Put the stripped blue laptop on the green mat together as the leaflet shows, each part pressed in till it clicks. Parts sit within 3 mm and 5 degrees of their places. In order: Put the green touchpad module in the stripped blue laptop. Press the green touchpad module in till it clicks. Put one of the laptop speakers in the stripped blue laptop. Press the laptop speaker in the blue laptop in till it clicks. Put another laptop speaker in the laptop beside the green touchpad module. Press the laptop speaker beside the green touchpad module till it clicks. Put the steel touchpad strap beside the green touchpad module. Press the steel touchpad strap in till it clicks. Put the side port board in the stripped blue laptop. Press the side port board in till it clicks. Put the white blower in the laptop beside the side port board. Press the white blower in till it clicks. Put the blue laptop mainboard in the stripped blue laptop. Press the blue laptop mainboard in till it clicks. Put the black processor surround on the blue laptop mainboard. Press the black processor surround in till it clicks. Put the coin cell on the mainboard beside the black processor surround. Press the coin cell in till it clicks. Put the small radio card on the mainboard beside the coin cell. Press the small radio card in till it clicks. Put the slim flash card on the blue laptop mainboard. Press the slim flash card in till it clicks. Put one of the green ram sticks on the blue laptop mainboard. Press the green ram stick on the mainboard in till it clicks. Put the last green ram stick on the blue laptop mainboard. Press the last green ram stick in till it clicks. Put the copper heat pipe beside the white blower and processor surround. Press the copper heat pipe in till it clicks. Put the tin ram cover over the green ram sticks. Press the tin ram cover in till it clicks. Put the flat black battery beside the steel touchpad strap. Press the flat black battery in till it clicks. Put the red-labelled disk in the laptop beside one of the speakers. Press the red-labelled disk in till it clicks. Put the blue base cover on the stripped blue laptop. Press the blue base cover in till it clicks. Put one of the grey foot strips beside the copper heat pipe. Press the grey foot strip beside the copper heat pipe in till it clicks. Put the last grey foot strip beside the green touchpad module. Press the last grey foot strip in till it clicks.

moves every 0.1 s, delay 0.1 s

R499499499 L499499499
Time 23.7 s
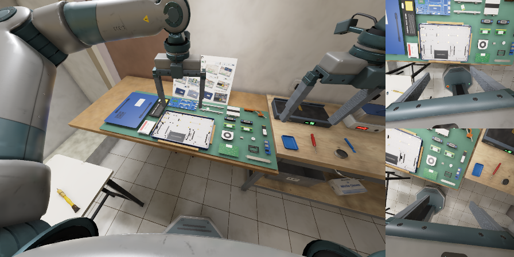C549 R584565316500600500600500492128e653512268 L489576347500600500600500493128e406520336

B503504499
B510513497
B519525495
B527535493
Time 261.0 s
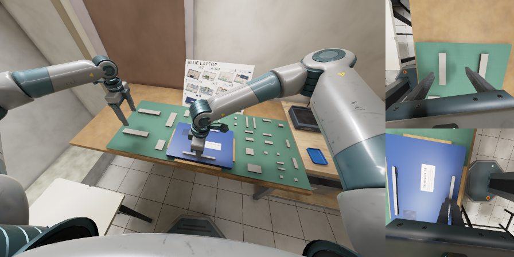C549 R507635326500600500478500402007e587538333 L416620374500600500505500600100e361546310

R501504499
hold
hold
R501500499501500500505
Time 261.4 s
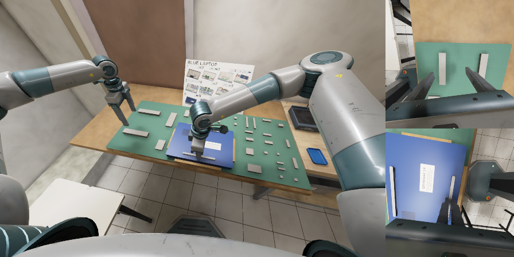C549 R507637326500600500478500402007e586539333 L416620374500600500505500600100e361546310

hold
hold
hold
R500498499
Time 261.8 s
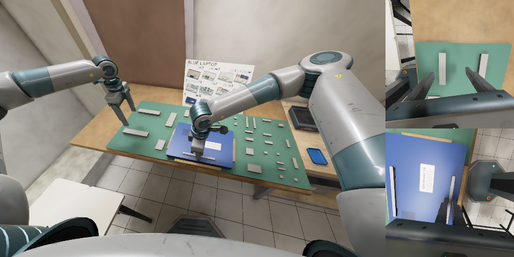C549 R507637326500600500478500402012e586539333 L416620374500600500505500600100e361546310

R500495499
R501492499
R501492499
hold
hold
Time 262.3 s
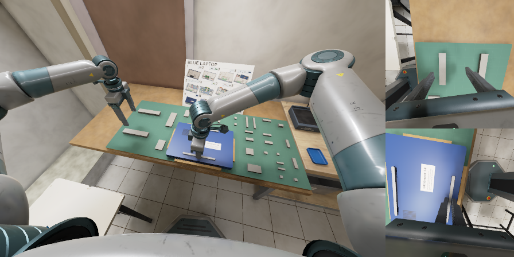C549 R507635326500600500478500402012e587538333 L416620374500600500505500600100e361546310

R500499498
R500499499500500500487
hold
hold
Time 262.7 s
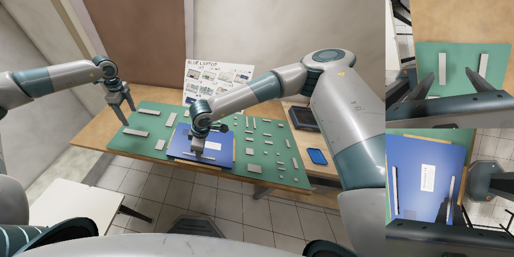C549 R507635326500600500478500402000e586538333 L416620374500600500505500600100e361546310

hold
R501500498
R501503498
R501507498
R501510499
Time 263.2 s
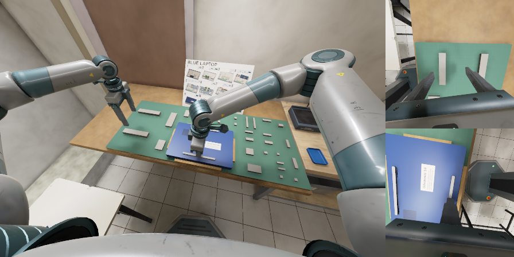C549 R507635326500600500478500402000e586538333 L416620374500600500505500600100e361546310

R501511499
R501514499
R501517499
hold
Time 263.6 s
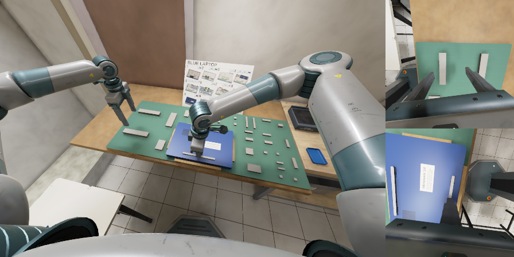C549 R507636326500600501478501402000e586540334 L416620375500600500505500600100e361547311

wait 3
R501517499
hold
R501511499
R501499499499499500500
